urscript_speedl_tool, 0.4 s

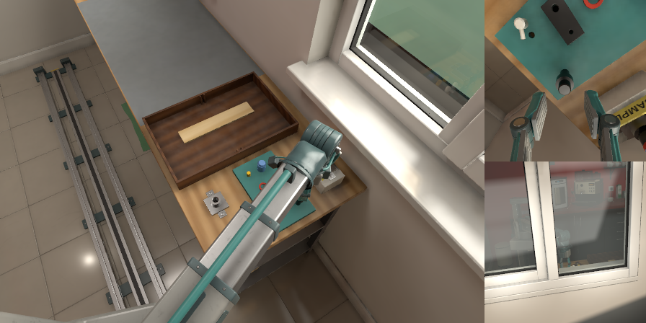R 165 768 386, 0 100 0, 11 0 99, 42. Base. Camera 1659, -1 85 53, 100 1 0

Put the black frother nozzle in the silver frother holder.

speedl(in_tool([0.002, 0.000, 0.045, 0.00, 0.00, 0.00]), a=5)
rq_move(166)
set_base([0.000, 0.000, 0.000])
